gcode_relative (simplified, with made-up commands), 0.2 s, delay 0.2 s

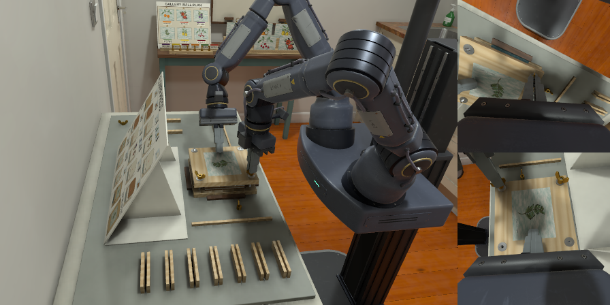R 446 -83 80, 0 57 -82, 100 0 0, 0. L 375 43 94, 0 0 -100, -35 94 0, 2. Base. Camera 619 835 656, -18 -83 -53, -98 17 7

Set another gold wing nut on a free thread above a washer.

T1 G91 G1 X0.0 Y0.0 Z0.0 A0.0 B0.0 C0.0 S0.3
T2 G91 G1 X0.0 Y0.0 Z0.0 A0.0 B0.0 C-0.1 S34.0
